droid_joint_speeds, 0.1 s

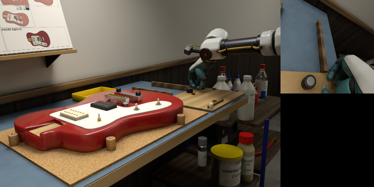R joints 20 44 55 18 -53 40, 436 -685 11, 0 0 -100, 58 -82 0, 11, tips 18 29 107, 18 65 108, 7 43 74, -10 40 66, -22 39 60. Torso joints 441. Base. Camera 343 369 258, 29 -93 -24, -96 -29 -4

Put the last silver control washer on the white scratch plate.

[0.00, -0.03, -0.07, -0.03, 0.07, 0.00, 0.89, 0.000, 0.000, 0.000, 0.000, 0.000, 0.000, 0.000, 0.000, 0.000, 0.000, 0.000, 0.000, 0.000, 0.000, 0.000, 0.000, 0.000, 0.000, 0.00]
